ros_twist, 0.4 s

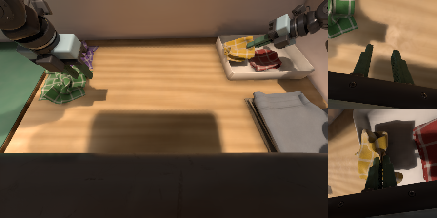R 680 -366 886, 37 54 -75, 3 -82 -58, 4. L 470 246 939, 19 0 -98, -1 -100 0, 33. Base. Head 0 62. Camera 201 0 1219, 47 0 -88, 0 -100 0

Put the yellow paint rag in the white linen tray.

right_twist: {linear: {x: 0.001, y: -0.103, z: -0.070}, angular: {x: 0.00, y: 0.00, z: 0.00}}
right_gripper: {position: 0.000}
left_twist: {linear: {x: 0.000, y: 0.000, z: 0.000}, angular: {x: 0.00, y: 0.00, z: 0.00}}
left_gripper: {position: 0.033}
cmd_vel: {linear: {x: 0.000, y: 0.000}, angular: {z: 0.000}}
head: {pan: 0.00, tilt: 0.00}
